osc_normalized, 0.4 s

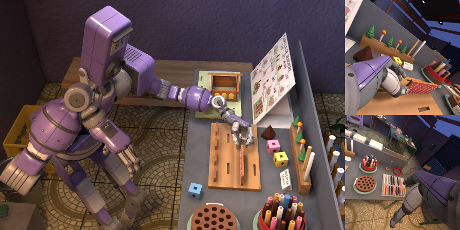R 418 -270 1284, 0 0 -100, 100 0 0, 96, tips 15 -12 123, 21 106 124, 4 106 125, -13 107 122. L 515 356 865, 44 -82 -38, -88 -47 0, 24, tips 15 -28 124, 24 -66 125, 6 -66 125, -10 -40 66. Base. Camera 1019 -841 2171, -44 60 -66, 83 56 -3

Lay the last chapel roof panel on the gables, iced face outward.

[0.000, 0.000, 0.000, 0.000, 0.000, 0.000, -1.00, 0.000, 0.000, 0.000, 0.000, 0.000, 0.000, 0.000, 0.000, 0.000, 0.000, 0.000, 0.000, 0.018, -0.026, -0.016, -0.008, -0.001, -0.001, 0.51, 0.000, 0.000, 0.000, 0.000, 0.000, 0.000, 0.000, 0.000, 0.000, 0.000, 0.000, 0.000, 0.000, 0.000, 0.000]
